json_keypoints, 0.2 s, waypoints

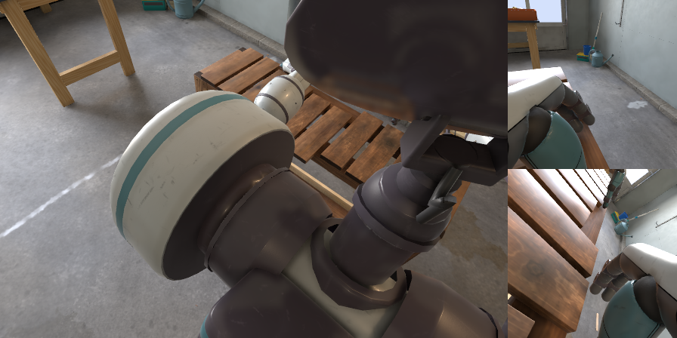R 938 72 828, 33 2 -94, 6 100 4, 85, tips 22 5 153, 30 110 155, 6 111 154. L 912 577 806, 58 2 -82, -11 -99 -10, 84, tips 22 -6 153, 30 -111 155, 6 -111 155. Base. Camera -63 22 1585, 47 36 -80, 67 -74 6
{"right": {"points": [898.9, 69.9, 941.1, 935.1, 19.8, 825.7, 941.3, 124.3, 829.8], "thumb": [21.6, 5.4, 153.2], "index": [29.6, 110.3, 154.7], "middle": [5.9, 110.8, 154.5]}, "left": {"points": [843.3, 574.0, 904.5, 906.9, 525.1, 801.1, 918.0, 628.1, 811.7], "thumb": [22.4, -6.2, 153.5], "index": [29.7, -110.7, 154.8], "middle": [5.9, -110.8, 154.5]}, "base": [0.0, 0.0, 0.000]}

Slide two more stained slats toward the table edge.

{"right": {"points": [913.2, 119.4, 941.4, 950.3, 69.1, 826.4, 956.6, 173.4, 830.3], "thumb": [21.5, 5.5, 153.2], "index": [29.8, 110.6, 154.9], "middle": [5.8, 111.0, 154.5]}, "left": {"points": [820.4, 574.9, 904.6, 883.7, 525.6, 801.2, 895.0, 629.0, 811.6], "thumb": [21.5, -5.7, 152.9], "index": [29.7, -110.0, 154.1], "middle": [5.8, -111.0, 154.5]}}
